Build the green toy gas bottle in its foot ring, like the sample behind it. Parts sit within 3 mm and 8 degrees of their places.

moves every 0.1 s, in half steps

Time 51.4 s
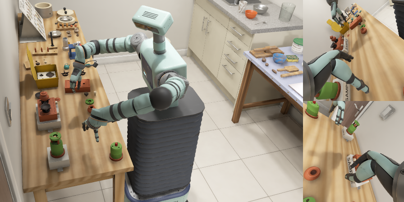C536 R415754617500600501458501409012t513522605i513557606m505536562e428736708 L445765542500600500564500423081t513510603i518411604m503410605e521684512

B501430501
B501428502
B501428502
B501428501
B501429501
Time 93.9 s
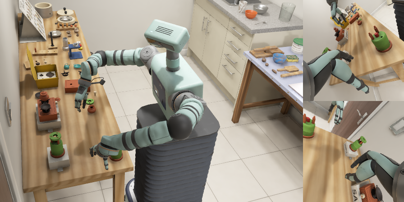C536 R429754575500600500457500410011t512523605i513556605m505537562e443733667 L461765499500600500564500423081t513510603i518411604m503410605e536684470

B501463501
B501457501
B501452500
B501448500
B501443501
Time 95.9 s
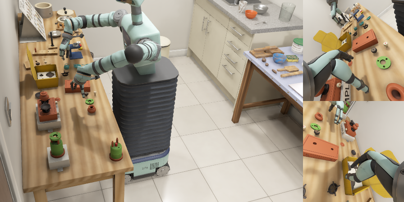C536 R382754701500600500458500409011t512523605i513556605m505537562e395733792 L415764626500600500565500424081t513510603i518411604m503410605e491684596

B501449501
B501454501
B501459500
B501464500
B501470500
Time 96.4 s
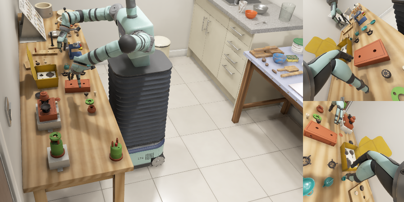C536 R374754724500600500458500409011t512523605i513556605m505537562e386733815 L407764648500600500565500424081t513510603i518411604m503410605e483684619

B501476501
B501483500
B500489500
hold
hold
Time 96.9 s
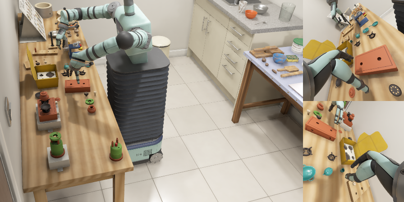C536 R371754731500600500459500409011t512523605i513556605m505537562e383733822 L404764656500600500565500424081t513510603i518411604m503410605e480684627

hold
hold
hold
hold
hold
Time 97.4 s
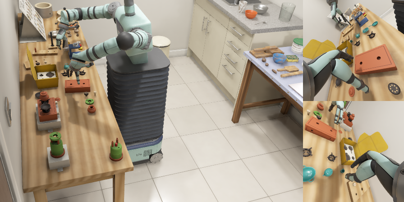C536 R371754731500600500458500409011t512523605i513556605m505537562e383733822 L404765656500600500565500424081t513510603i518411604m503410605e480684627

hold
hold
R482502514t501502499
R460510529t500501499i499499500
R440516545500502500500
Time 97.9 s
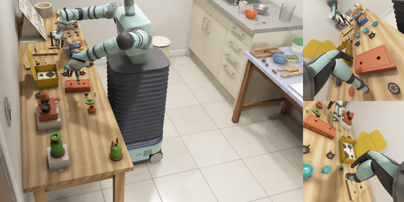C536 R367755733500600500459500409010t513524604i513556605m505537562e384734825 L404765655500600500565500424081t513510603i518411604m503410605e480684627

R423520555500504500500t500499500i500499500
R415522560
R413522561500502502500
R413524561500504502500
R413524563
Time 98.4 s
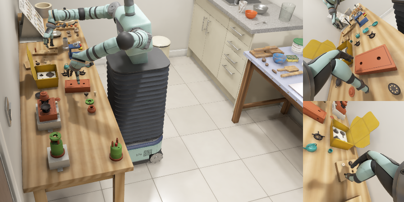C536 R343762749500600500456500410010t513523604i513556605m505537562e388736832 L404764656500600500565500424081t513510603i518411604m503410605e480684627

R411524563e502512492
R413524561501504502500e496512483
R416524558
R421524553500504500500
R441522541
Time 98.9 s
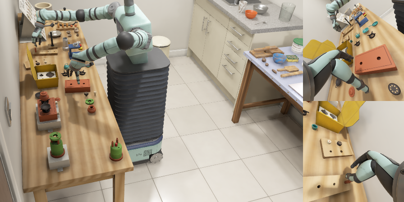C536 R319769765501600499454500411010t513523604i513556605m505537562e387738828 L404764656500600500565500424081t513510603i518411604m503410605e480684627

R463522526
R485512513501500502500
hold
R502496500
hold
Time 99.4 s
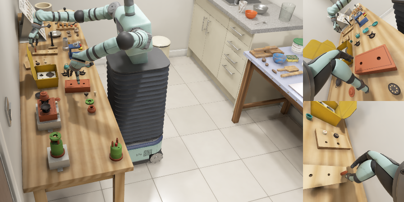C536 R314773769500600500454500411010t513523604i513556605m505537562e386738825 L404764656500600500565500424081t513510603i518411604m503410605e480684627

R502498500
R502510500
R500522498
R500526498
R502524500
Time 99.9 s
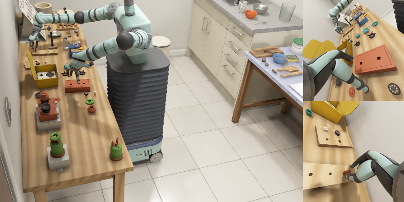C536 R314778768501600500454500411010t513523604i513556605m505537562e386740824 L404765656500600500565500424081t513510603i518411604m503410605e480684627

R504514501
hold
hold
Rt500502500i500498500
Rt500504500i500496500
hold
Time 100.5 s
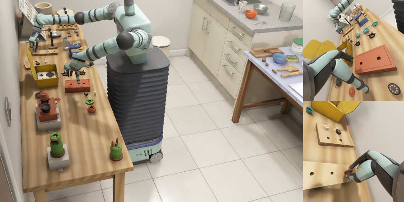C536 R314779768500600500454500411007t513526604i513553605m505537562e387741824 L404764656500600500565500424081t513510603i518411604m503410605e480684627

Rt500504500i500496500
Rt500504500i500496500
Ri500496500
Rt500504500i501495500
Rt500501500i500499500
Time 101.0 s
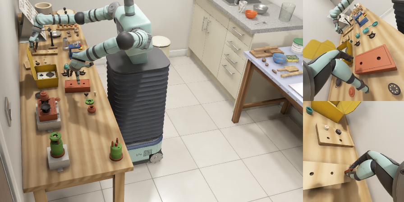C536 R314779768500600500454500411001t513529605i513549606m505537562e387741824 L404764656500600500565500424081t513510603i518411604m503410605e480684627

R502496500t500503499i500497499m500500499
R502488500t500505499i500496499m500500498
R502478500i501495499m500500497
R509466498
R519458490
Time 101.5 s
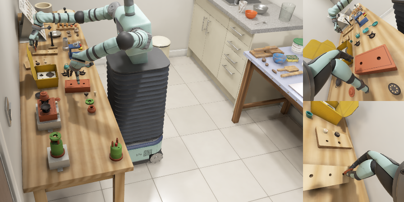C536 R315774768500600500454500411000t513530605i513549606m505537559e386739825 L404765656500600500565500424081t513510603i518411604m503410605e480684627

R542456473500498500500m500500499
R564458456500496500500
R579464447500492500500
R586470443500492500500
R587476441498492500500
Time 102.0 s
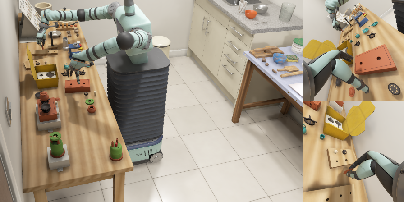C536 R333765755499600501458500409000t513530605i514549606m505537559e388738830 L404764656500600500565500424081t513510603i518411604m503410605e480684627

R587478441498492500500
R587478441499492498500
R587476441499492498500
R587476441500492498500
R586476443500494500500
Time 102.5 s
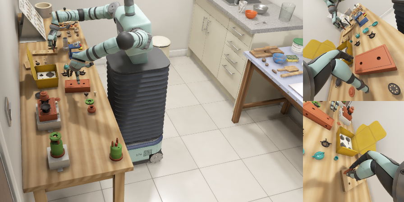C536 R357760739499600501464500407000t513530605i514549606m505537559e386736828 L404764656500600500565500424081t513510603i518411604m503410605e480684627

R586478443498494500500
R586478443499492498500
R584478444500492498500e485496451
R576480449500494500500
R561482459498494500500
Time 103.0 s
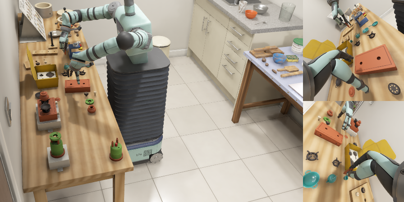C536 R377755725499600501469500405000t513530605i514549606m505537559e383734817 L404764656500600500565500424081t513510603i518411604m503410605e480684627

R544486474
R521492489
R507496498t501504499
hold
hold
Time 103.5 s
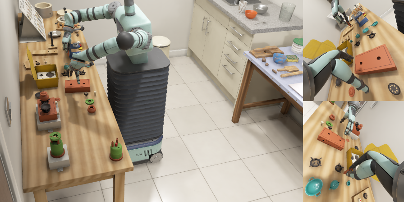C536 R382754721500600500471500404000t513530605i514548606m505537559e382733813 L404765656500600500565500424081t513510603i518411604m503410605e480684627

hold
B500503500
B500509500
B500516500
B499522499
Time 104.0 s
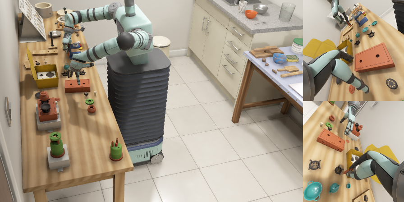C536 R384754717500600499471499404000t513530605i514548606m505537559e383733810 L405764652500600500565500424081t513510603i518411604m503410605e481684623

B499529499
B499535500
B499540500
B499545499
B499550499
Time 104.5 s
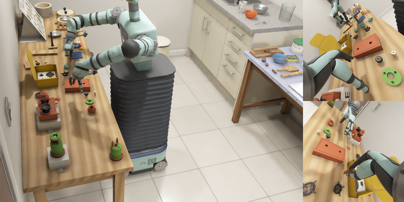C536 R391754697500600500471500404000t513530605i514548606m505537559e390733791 L413764632500600500565500424081t513510603i518411604m503410605e488684605

B499555499
B498559499
B498562499
B498565499
B499568499
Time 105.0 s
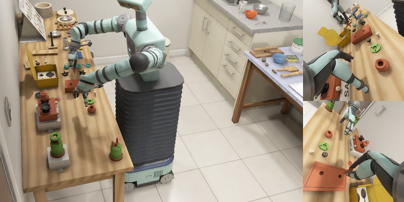C536 R403754666500600500470500405000t513530605i514548606m505537559e402733761 L425764600500600500565500424081t513510603i518411604m503410605e499684574

B499571499
B498571499
B498572499
B498572499
B498572499
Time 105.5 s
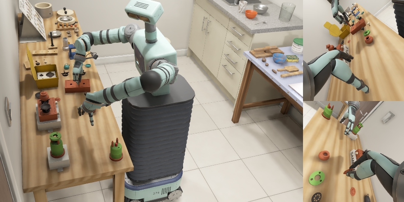C536 R417754629500600500470500405000t513530605i514548606m505537559e416733724 L438765563500600500565500424081t513510603i518411604m503410605e512684537

B498571499
R501498502 B499569499
B499567499
B498564499
B498561499
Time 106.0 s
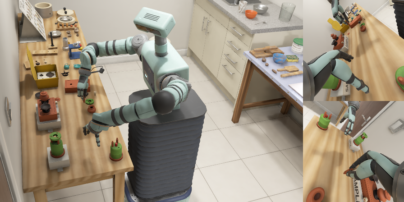C536 R429754594500600500469500405000t513530605i514548606m505537559e429733690 L450765528500600500564500423081t513510603i518411604m503410605e524684502

B499557499
B499553499
B498548500
B499543500
B499538499
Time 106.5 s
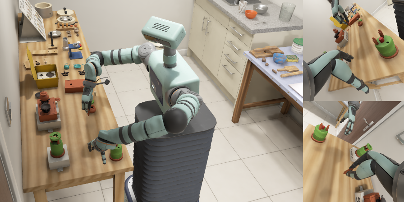C536 R438754569500600500469500405000t513530605i514548606m505537559e439733664 L459765503500600500564500423081t513510603i518411604m503410605e534684476

B499532499
B499526500
B500519500
B500513500
B500506500
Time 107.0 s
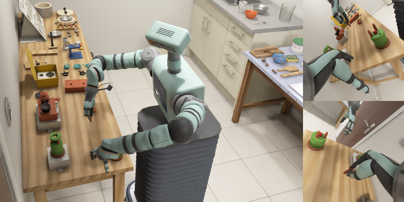C536 R442754558500600500469500405000t513530605i514548606m505537559e443733652 L463765493500600500564500423081t513510603i518411604m503410605e538684463

hold
hold
hold
hold
hold
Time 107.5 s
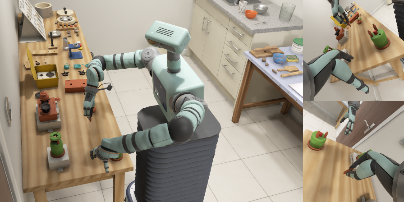C536 R442754559500600500469500405000t513530605i514548606m505537559e443733651 L463764493500600500564500423081t513510603i518411604m503410605e538684463

hold
hold
hold
R516494492500498500500
R533490475
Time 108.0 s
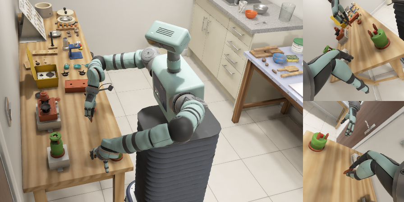C536 R444753557500600500470500405000t513530605i514548606m505537559e443733650 L463764493500600500564500423081t513510603i518411604m503410605e538684463

R549484459500496500500
R562480447500494500500
R570478441500492500500
R574478440500492500500
R574478440498492500500e503486418
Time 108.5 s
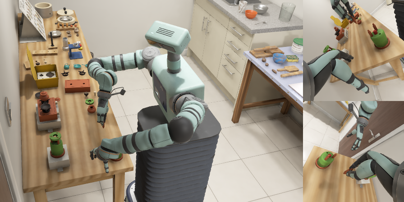C536 R462749542500600501476500403000t513530605i514548606m505537559e441727632 L463765493500600500564500423081t513510603i518411604m503410605e538684463

R574480442498492500500e510488418
R572492441500492500500e516492419
R567508444500492500500
R551538459498494500500
R532560477
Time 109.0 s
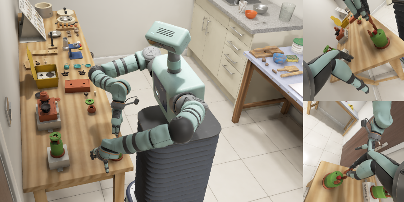C536 R478753527500600501482501402000t513530605i514548606m505537559e445727612 L463765493500600500564500423081t513510603i518411604m503410605e538684463

R516558492
R506542499
R501522502
hold
hold
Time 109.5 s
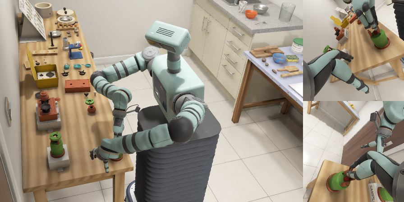C536 R480761526500600500482500402000t513530605i514548606m505537559e447735612 L463765493500600500564500423081t513510603i518411604m503410605e538684463

hold
R501500502
R500502502
R500504502
R501506502
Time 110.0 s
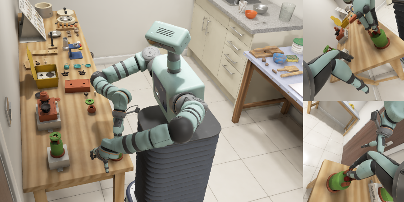C536 R479763526500600500482500402000t513530605i514548606m505537559e448735612 L463765493500600500564500423081t513510603i518411604m503410605e538684463

R501506502
R501506502
R501506502
R501504502
R501502502
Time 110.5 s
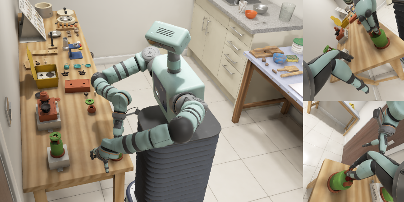C536 R479765526500600500482500402000t513530605i514548606m505537559e448737613 L463765493500600500564500423081t513510603i518411604m503410605e538684463

hold
hold
hold
Rt501502499i500498499
Rt499500500i500499500
Rt500499500i500501500
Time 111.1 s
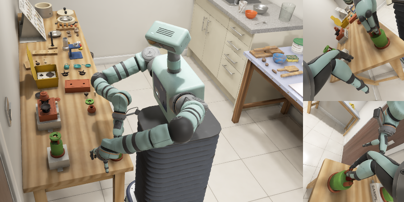C536 R479765526500600500482500402002t513529605i513549606m505537559e448737613 L463765493500600500564500423081t513510603i518411604m503410605e538684463

Rt500498500i500502500
Rt500498500i500503500
Rt500497500i499503500
Rt500496500i499505500m500500501
Rm500500502
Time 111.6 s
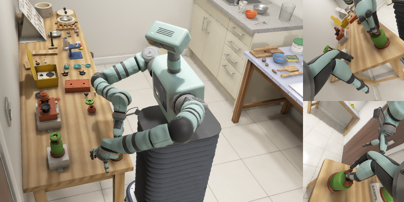C536 R479765526500600500482500402008t513525605i513553606m505537559e448737613 L463765493500600500564500423081t513510603i518411604m503410605e538684463

Rm500500503
Ri500501500m500500502
Rt500500499
Rm500500501
R501484504
R501464504
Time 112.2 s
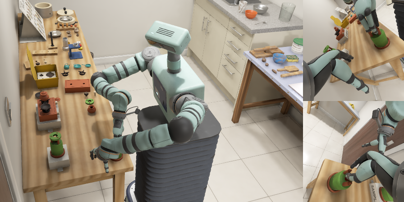C536 R479763526500600500482500402009t513524604i513555606m505537562e448736613 L463765493500600500564500423081t513510603i518411604m503410605e538684463

R490448516t500495500i500505499e488472507
R468440538t500489500i500511499e479468534
R448448559500506500500t500485501i500516500e475470560
R437468573500516500500t500484500i500516500e477480577
R429486579500522500500i500511500e483492586
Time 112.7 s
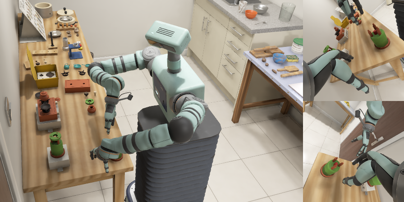C536 R467752539500600499474499403034t513508605i513572605m505537562e442729624 L463765493500600500564500423081t513510603i518411604m503410605e538684463

R427496581502520500500e490502592
R429502581502516500500t500497500
R432504584500516500500
R435506587500516500500
R441510589502516500500
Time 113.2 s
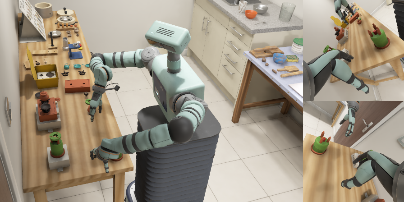C536 R448753562500600499459499409041t513503604i513575605m505537562e442730651 L463765493500600500564500423081t513510603i518411604m503410605e538684463

R447514592502516500500e527512593
R452518595502516500500
R458520597500516500500
R466522599500514500500
R471526600502514500500
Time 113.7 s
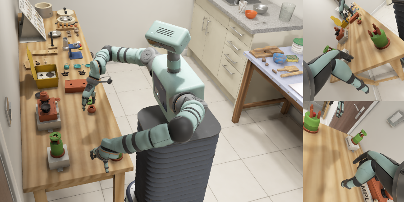C536 R436759588500600499447499415041t513503604i513575605m505537562e453731678 L463764493500600500564500423081t513510603i518411604m503410605e538684463

R478528600502516500500
R482530600502516500500e567490580
R488534600500514500500
R490534600500514500500
R490532600502516500500
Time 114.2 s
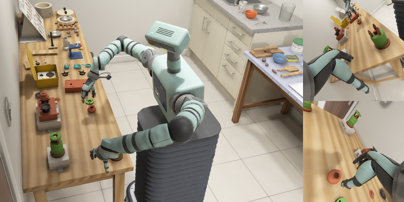C536 R431768616500600499435499424041t513503604i513576605m505537562e472725701 L463764493500600500564500423081t513510603i518411604m503410605e538684463

R492536599502516500500
R494538593500516500500
R494538577500512500500
R496536550
R500526527
